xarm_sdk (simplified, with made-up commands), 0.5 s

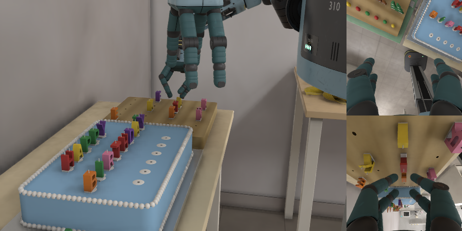R 333 -460 961, 24 54 -81, -92 40 0, 23, tips 18 -19 131, 19 20 131, -19 19 131, -19 -19 131. L 452 224 1185, 0 0 -100, 0 -100 0, 112, tips 19 66 131, 19 -66 131, -19 -66 131, -19 66 131. Base. Camera 603 815 1314, -19 -93 -31, -98 20 1
right.set_servo_cartesian([332.6, -459.6, 960.9, 180.0, 36.1, -113.6])
right.set_gripper_position(171)
right.move_thumb(18.3, -19.2, 131.4)
right.move_index(18.6, 19.5, 131.0)
right.move_middle(-18.6, 18.6, 130.8)
right.move_ring(-18.6, -19.2, 130.9)
left.set_servo_cartesian([451.6, 223.6, 1184.9, -180.0, 0.1, 0.0])
left.set_gripper_position(850)
left.move_thumb(18.6, 66.1, 131.0)
left.move_index(18.6, -66.1, 131.0)
left.move_middle(-18.6, -66.1, 131.0)
left.move_ring(-18.6, 66.1, 131.0)
base.move(0.0, 0.0, 0.0)

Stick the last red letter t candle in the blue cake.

right.set_servo_cartesian([334.2, -459.6, 931.6, 180.0, 36.1, -113.6])
right.set_gripper_position(90)
right.move_thumb(18.3, -13.2, 131.4)
right.move_index(18.6, 14.5, 131.0)
right.move_middle(-18.6, 14.6, 130.8)
right.move_ring(-18.6, -14.2, 131.0)
left.set_servo_cartesian([451.5, 223.6, 1184.9, -180.0, 0.1, 0.0])
base.move(-0.1, -0.1, 0.0)
